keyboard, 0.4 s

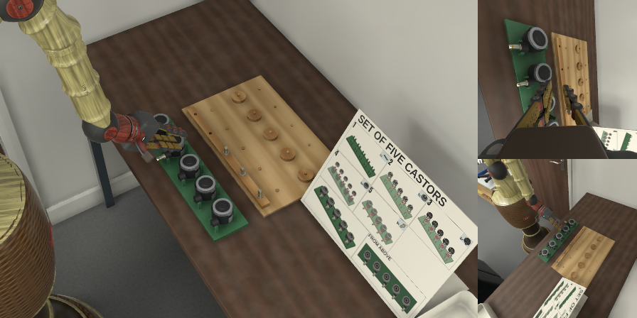R -169 1380 1215, 54 70 47, 65 -70 30, 25. Base. Camera 1491, 0 77 64, 100 1 0

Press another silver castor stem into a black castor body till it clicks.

> d46 f4 w8 k20 q31 l20
